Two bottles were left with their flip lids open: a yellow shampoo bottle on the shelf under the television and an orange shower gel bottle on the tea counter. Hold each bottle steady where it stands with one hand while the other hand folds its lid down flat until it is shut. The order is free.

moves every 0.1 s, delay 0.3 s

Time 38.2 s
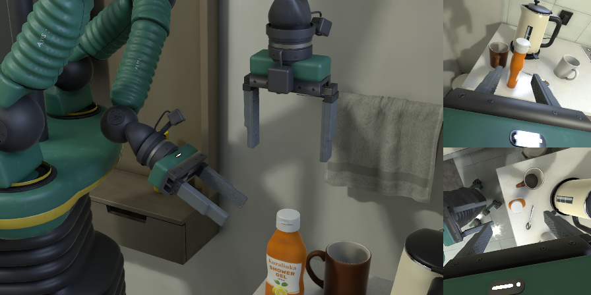C522 R525584454503600506588500453110e447516473 L505619468579545459454500411063e461534552

done
